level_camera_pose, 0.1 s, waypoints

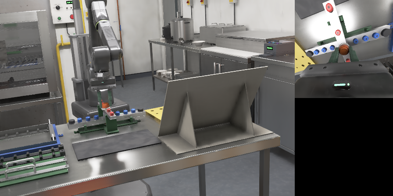R -223 413 1491, 0 100 0, -99 0 -13, 32. Base. Camera 524, -2 26 97, 100 8 0
R444603623500600500401500487032 B500500500

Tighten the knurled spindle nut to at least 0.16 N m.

R444604623500600500415500552000 B500499500
